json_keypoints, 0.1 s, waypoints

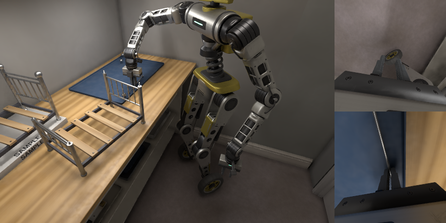R 384 -268 817, 0 0 -100, -78 62 0, 6. L 49 350 512, 0 0 -100, 71 -71 0, 30. Base. Camera 592 793 1430, -30 -73 -62, -92 38 0
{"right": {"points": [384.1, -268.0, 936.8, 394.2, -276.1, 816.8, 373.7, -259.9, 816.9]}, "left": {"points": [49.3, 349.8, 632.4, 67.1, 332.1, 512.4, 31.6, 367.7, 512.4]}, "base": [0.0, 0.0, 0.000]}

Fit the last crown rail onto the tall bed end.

{"right": {"points": [383.6, -267.8, 937.1, 391.9, -274.1, 817.1, 376.0, -261.6, 817.1]}, "left": {"points": [50.5, 349.7, 632.3, 67.9, 331.7, 512.3, 32.8, 367.7, 512.3]}}
